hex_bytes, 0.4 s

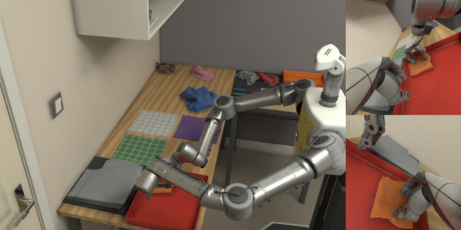R -44 1173 1281, -1 100 0, -91 -1 41, 42, tips 14 22 134, 24 80 135, 7 80 135, -11 80 132. L -107 1098 1122, -3 99 14, 19 14 -97, 32, tips 15 -27 134, 25 -75 136, 6 -75 136, -11 -75 131. Base. Camera 1195, 0 53 85, 100 0 0

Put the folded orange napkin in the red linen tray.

7EB82E8047F480A8B799E8008108018008008008008008008007EE800800800800800800800B18800800800800800800800800800800800800800800800
